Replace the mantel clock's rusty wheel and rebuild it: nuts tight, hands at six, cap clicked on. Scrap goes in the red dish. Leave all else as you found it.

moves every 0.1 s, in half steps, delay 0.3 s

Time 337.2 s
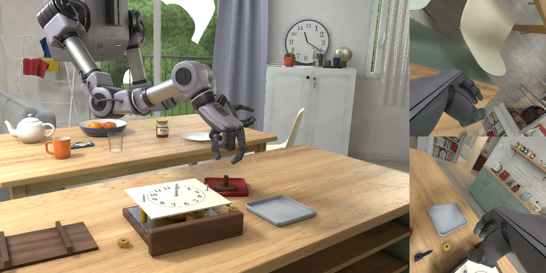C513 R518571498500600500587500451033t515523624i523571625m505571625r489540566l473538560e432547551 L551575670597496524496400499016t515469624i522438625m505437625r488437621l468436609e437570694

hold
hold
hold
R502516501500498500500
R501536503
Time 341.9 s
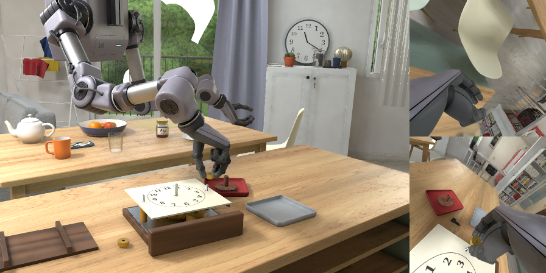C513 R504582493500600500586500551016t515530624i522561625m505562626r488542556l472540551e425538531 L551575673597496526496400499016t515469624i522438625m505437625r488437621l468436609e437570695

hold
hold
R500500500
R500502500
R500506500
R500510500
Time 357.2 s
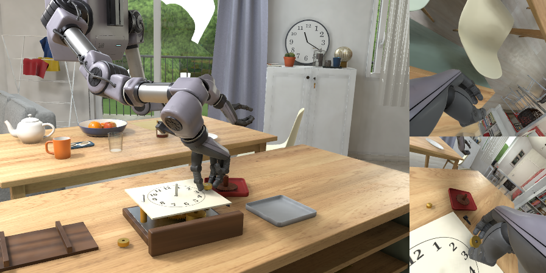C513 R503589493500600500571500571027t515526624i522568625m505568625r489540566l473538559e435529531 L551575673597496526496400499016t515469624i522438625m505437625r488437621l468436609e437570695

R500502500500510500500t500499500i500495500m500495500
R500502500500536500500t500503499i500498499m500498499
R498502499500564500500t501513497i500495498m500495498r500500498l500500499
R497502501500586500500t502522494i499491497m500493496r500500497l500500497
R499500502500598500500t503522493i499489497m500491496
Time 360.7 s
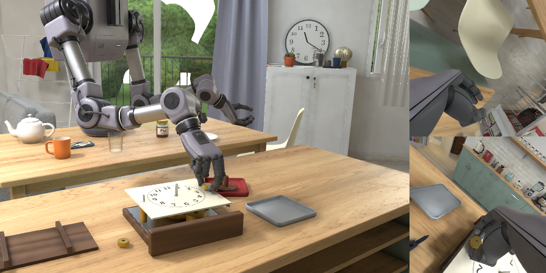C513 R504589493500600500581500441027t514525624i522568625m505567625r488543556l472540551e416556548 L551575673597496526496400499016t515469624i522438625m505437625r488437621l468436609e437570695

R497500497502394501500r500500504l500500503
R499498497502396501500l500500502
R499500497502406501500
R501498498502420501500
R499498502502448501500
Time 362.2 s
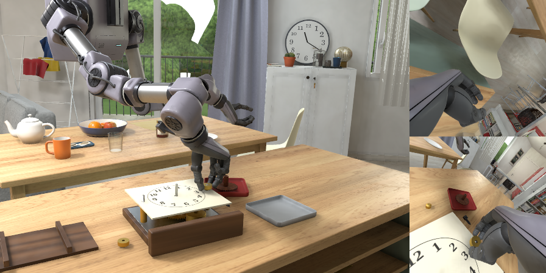C513 R503588492500600500572500569021t515528625i522564626m505564625r489540566l473538559e433530531 L551575673597496526496400499016t515469624i522438625m505437625r488437621l468436609e437570695

R499502502500598500500t501508498i500494498m500497498
R500502500500602500500t502517495i499490497m500493496r500500498l500500498
R498502499498604499500t502524492i499488496m500489494r500500497
R500500500498606499500m500488495l500500497
R500500500498604499500t502521493r500500497
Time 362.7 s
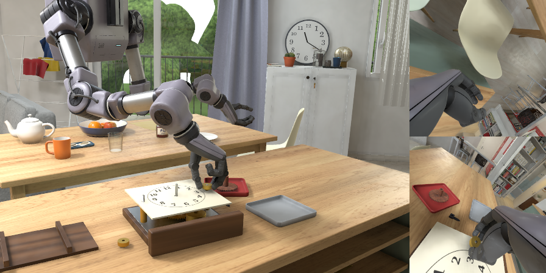C513 R504589493499600500599501512019t515528624i522562625m505562626r489540566l473538559e416549537 L551575673597496526496400499016t515469624i522438625m505437625r488437621l468436609e437570695

R501500498500606500500r500500497l500500498
R500500500499606502500l500500498
R500500500499606502500r500501497l500500498
R500500500497604501500
R500500500499604502500r500501497l500501498
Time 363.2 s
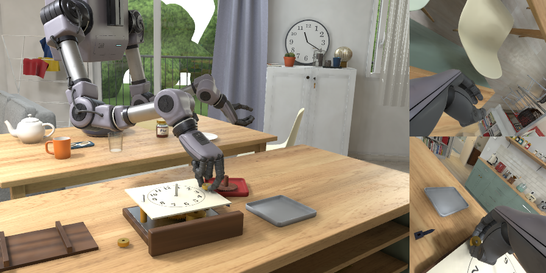C513 R504589492501600501569500428017t514529624i522561625m505562626r489540561l473538556e420557553 L551575673597496526496400499016t515469624i522438625m505437625r488437621l468436609e437570695

R500500500499606504500
R500500500501606504500
R499500502499602502500t503521493r500501499l500501498
R499500502499572502500
R499498502499534502500
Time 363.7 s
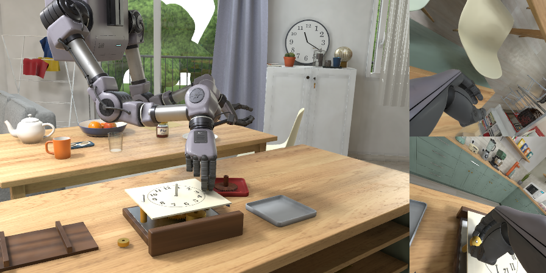C513 R504589492501600500484500401017t514530624i522561625m505562626r488541557l473539553e440547559 L551575673597496526496400499016t515469624i522438625m505437625r488437621l468436609e437570695

hold
R499500502t503516496i499492498m500490496r500501499l500501500
Rt502513496i499493498m500492496
R499500502502498501500t501506499i500497499m500496499
R501500503502492501500t499500500i500500499m500501500r500499501l500499500
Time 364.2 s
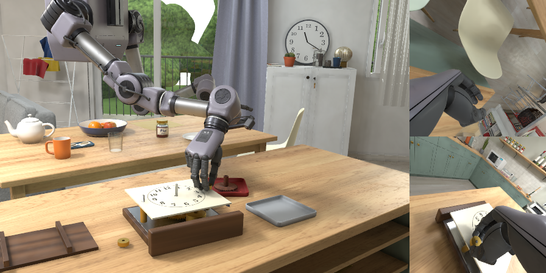C513 R504589492501600499445500416017t515529624i522561625m505562626r488542556l472539551e448537558 L551575673597496526496400499016t515469624i522438625m505437625r488437621l468436609e437570695

R501500503502462501500t499500500
R501502503500424500500t500499500i500500499
R497502501500400500500i500501500m500500499
R497502501500396500500t500498499i500502500m500502499
R500500500500394500500t500497500i500502501m500504500
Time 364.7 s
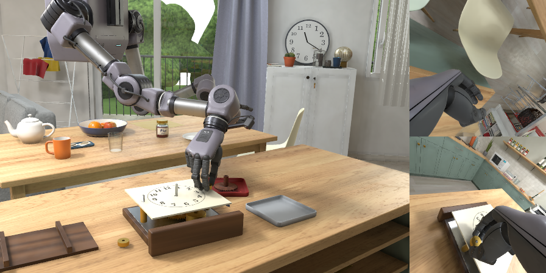C513 R504588492500600500461500408020t515528624i522563625m505564626r488542556l472539551e442545559 L551575672597496526496400499016t515469624i522438625m505437625r488437621l468436609e437570695

R500500500501392498500i500502500m500503500
R500498500501392498500t500499500m500502500r500499502l500500502
R498498499501392498500i500501500r500499505l500499504
R500498500501394498500i500501500r500498506l500499505
R498500499501396498500i500501500r500499506l500499505
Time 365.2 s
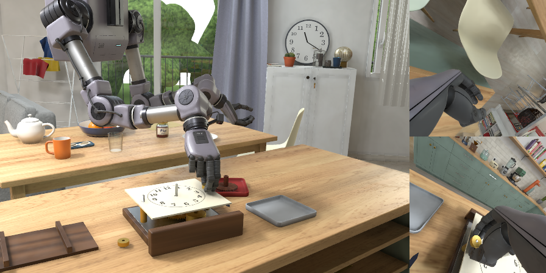C513 R504589493499600500550501413027t515525624i522566625m505567625r488542556l472539551e422557554 L551575673597496526496400499016t515469624i522438625m505437625r488437621l468436609e437570695

R499500497501394498500r500500504l500499504
R499498497502394501500r500500503
R501498498502394501500t500500501l500500502
R501498498503396499500
R499498497503406499500
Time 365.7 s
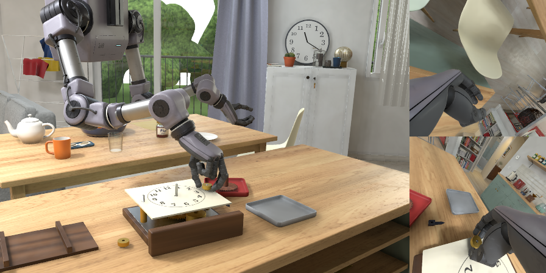C513 R503589493500600499599500489027t515525624i522568625m505568625r489540564l473538558e415550538 L551575673597496526496400499016t515469624i522438625m505437625r488437621l468436609e437570695

R499498497502418501500
R500498500502442501500
R501498503502472501500
hold
hold
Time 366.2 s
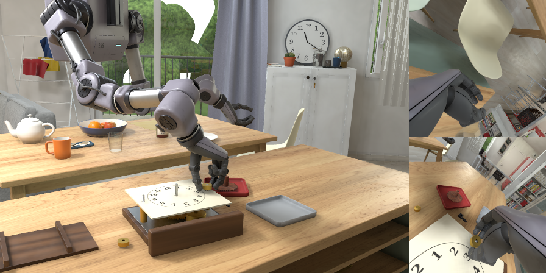C513 R503589492500600500576500566027t515525625i522568625m505568625r489540566l473538559e433531531 L551575673597496526496400499016t515469624i522438625m505437625r488437621l468436609e437570695

Rt500502500
Rt500505500i500497500m500496500
R500500500500504500500t500506500i500496500m500495500
Rt500501500i500496500m500495500
R500500500500510500500i500496500m500495500
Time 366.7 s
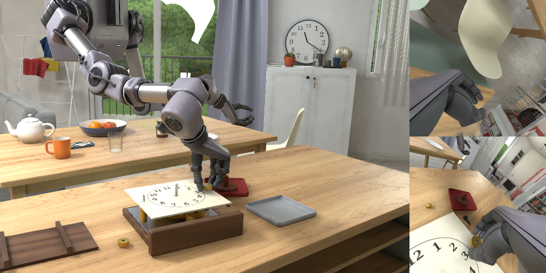C513 R503589493500600500571500571026t515526625i522568625m505568625r489540566l473538559e435529531 L551575673597496526496400499016t515469624i522438625m505437625r488437621l468436609e437570695

R500500500499536502500t501503499i500501500m500499500
R498502499499564502500t501513497i500497499m500497498r500500499l500500499
R497502503500586500500t502521494i499493498m500493497r500500497l500500497
R501502504501598498500t503525492i499489497m500489495
R503502503501602498500t504523492r500500497l500500498
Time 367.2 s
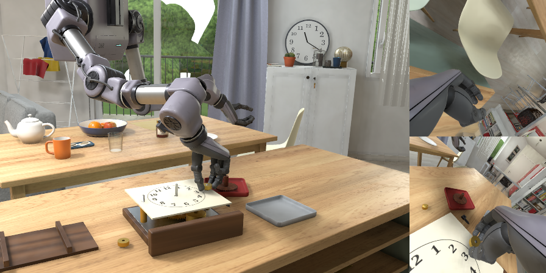C513 R503588492499600500582501557020t515528625i522564625m505562626r489540566l473538559e426538532 L551575673597496526496400499016t515469624i522438625m505437625r488437621l468436609e437570695

R503500503499604497500i499488496m500489495r500500497l500500498
R503500503498606499500t505523492l500500498
R503500503500606500500r500500497l500500498
R504500501500606500500
R504500501498604499500r500501497l500501498
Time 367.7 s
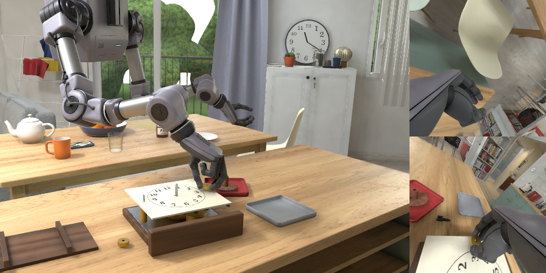C513 R503589492500600500597500475016t513531624i522563625m505562625r489540561l473538556e414554543 L551575672597496526496400499016t515469624i522438625m505437625r488437621l468436609e437570695

R504500501497606501500
R504500501499606502500
R504500499499606502500t505523492r500501499l500501498
R504500499499604502500
R503500499499606502500
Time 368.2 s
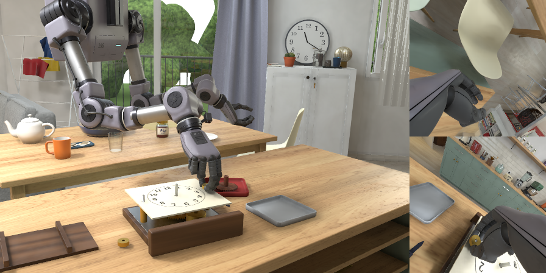C513 R503589492501600501538500408016t513531624i522563625m505562625r488541557l473539553e427555558 L551575673597496526496400499016t515469624i522438625m505437625r488437621l468436609e437570695

R503500499499602502500t506524492m500490496r500501499l500501499
R502498501499574504500
hold
hold
hold
